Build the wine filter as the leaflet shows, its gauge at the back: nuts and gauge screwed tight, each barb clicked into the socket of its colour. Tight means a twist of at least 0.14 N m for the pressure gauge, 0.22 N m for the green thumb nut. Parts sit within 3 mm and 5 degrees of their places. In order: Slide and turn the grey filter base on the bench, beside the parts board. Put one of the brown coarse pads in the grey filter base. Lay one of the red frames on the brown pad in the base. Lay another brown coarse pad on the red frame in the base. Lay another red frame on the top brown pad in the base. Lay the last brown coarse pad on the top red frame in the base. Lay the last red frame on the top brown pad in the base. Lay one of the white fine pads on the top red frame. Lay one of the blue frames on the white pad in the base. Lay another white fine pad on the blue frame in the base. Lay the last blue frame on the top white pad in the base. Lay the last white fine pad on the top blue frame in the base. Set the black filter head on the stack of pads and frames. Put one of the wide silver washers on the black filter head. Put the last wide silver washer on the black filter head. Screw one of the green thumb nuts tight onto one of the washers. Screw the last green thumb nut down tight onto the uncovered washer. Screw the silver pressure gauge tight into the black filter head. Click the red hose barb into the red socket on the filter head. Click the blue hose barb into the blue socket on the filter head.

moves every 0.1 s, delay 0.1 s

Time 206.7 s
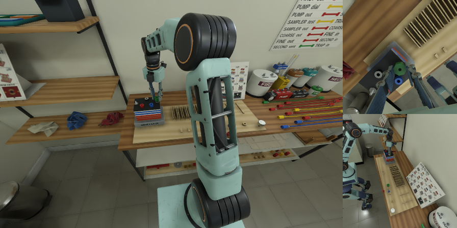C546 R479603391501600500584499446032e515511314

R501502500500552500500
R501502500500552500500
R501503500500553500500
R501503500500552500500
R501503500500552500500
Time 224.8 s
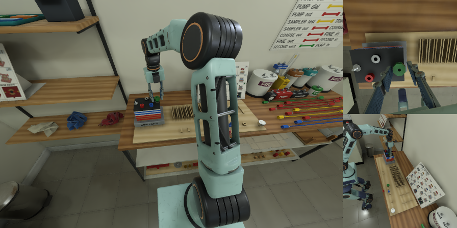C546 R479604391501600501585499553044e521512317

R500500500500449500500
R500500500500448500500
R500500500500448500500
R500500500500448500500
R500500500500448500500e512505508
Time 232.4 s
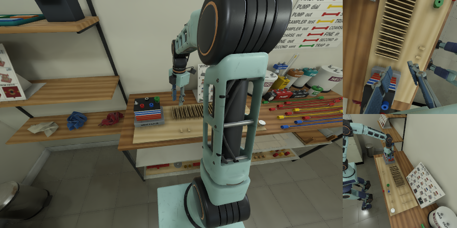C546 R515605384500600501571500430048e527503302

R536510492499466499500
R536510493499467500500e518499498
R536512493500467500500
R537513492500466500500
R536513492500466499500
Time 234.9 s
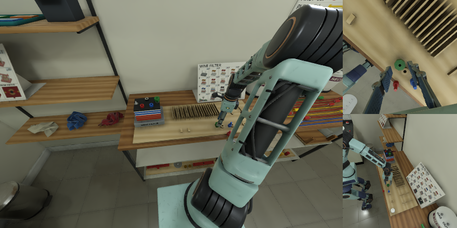C546 R579637370501600499543500590048e559510307

R500512500
R500506500
R500502500
hold
R500499500500500500460
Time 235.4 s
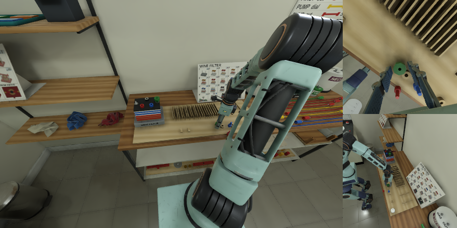C546 R579642370501600499546500589048e559512309

R500500500500500500460
R500500500500500500460
R500500500500500500465
R500500500
hold
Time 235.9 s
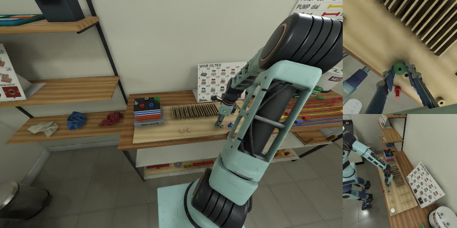C546 R579641370501600499546500589032e559512309

hold
hold
R498495500
R495488500500498500500
R484480502500492500500
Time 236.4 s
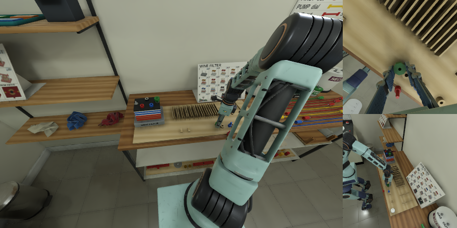C546 R579640370501600499546500589032e558510308

R472475503500486500500
R459474504500479500500
R451474505499475501500
R447475506499473501500
R446476506500472501500
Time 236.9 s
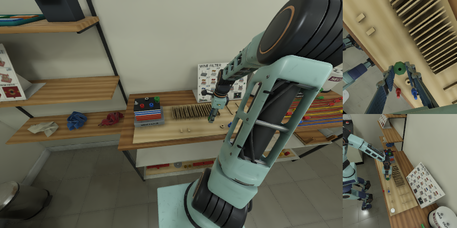C546 R559626372501600499513501599032e549504301

R446476505500472501500
R446476505500473501500
R446476506500473501500
R447476506500473500500
R446476506499472500500
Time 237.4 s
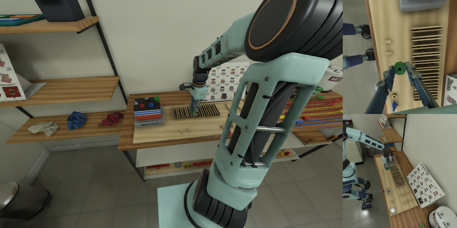C546 R529613375501600500461500592032e541502299

R445476506499472501500
R446476506500472501500
R447476506500472501500
R446477506500472501500
R446480506500473501500
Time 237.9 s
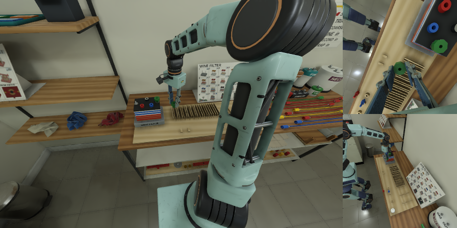C546 R500600378501600500419501559032e535504304

R444484506500472500500
R443490506500471501500
R442496507501470501500
R442499506501471501500
R443500506501471501500
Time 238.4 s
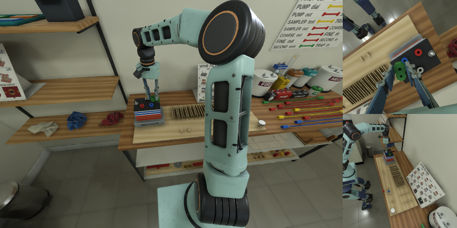C546 R469594382501600500400501508032e524513318

R448500506500474501500
R461500504500481501500
R476500502501487501500
R489500501
hold
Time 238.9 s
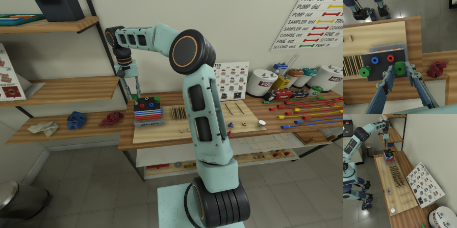C546 R447594384501600500404501471032e514522326

R500500501500500500500
hold
hold
R500504503
R499507506
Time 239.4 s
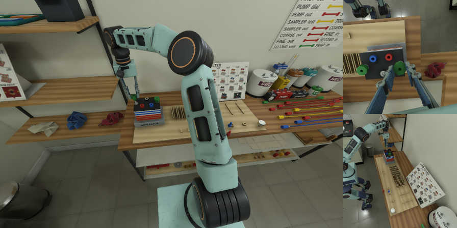C546 R447594384501600500405501470032e513522326

R498509507
R498507506
R499506503
R500505501
R500506500
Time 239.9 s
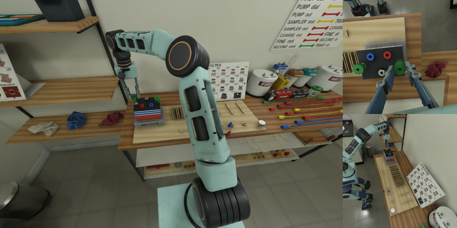C546 R446598387501600500405501470032e512525328

R500508499
R500508500e504503503
R500506500
hold
R500501500
